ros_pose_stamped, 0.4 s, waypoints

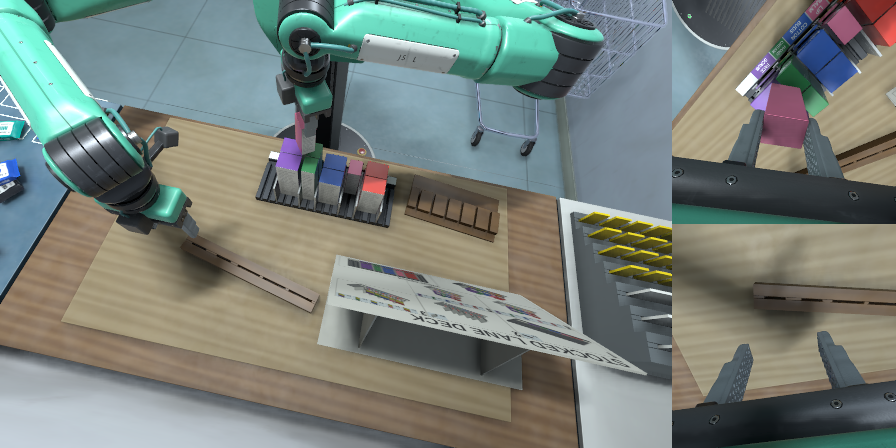R 671 -240 197, -1 1 -100, 17 99 1, 63. L 464 -19 253, -8 -3 -100, 91 42 -9, 38. Base. Camera 876 19 728, -39 5 -92, -3 100 7
right_pose: {position: {x: 0.6713, y: -0.2402, z: 0.1973}, orientation: {x: -0.084, y: -0.996, z: -0.003, w: 0.003}}
right_gripper: {position: 0.0633}
left_pose: {position: {x: 0.4637, y: -0.0194, z: 0.2534}, orientation: {x: -0.539, y: -0.841, z: 0.035, w: 0.026}}
left_gripper: {position: 0.0376}
base: {forward: 0.0000, left: 0.0000, turn_left: 0.000}

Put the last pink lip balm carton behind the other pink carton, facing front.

right_pose: {position: {x: 0.6711, y: -0.2397, z: 0.1976}, orientation: {x: -0.084, y: -0.996, z: -0.002, w: 0.003}}
left_pose: {position: {x: 0.5152, y: 0.0675, z: 0.2408}, orientation: {x: -0.732, y: -0.679, z: 0.039, w: 0.048}}
left_gripper: {position: 0.0355}
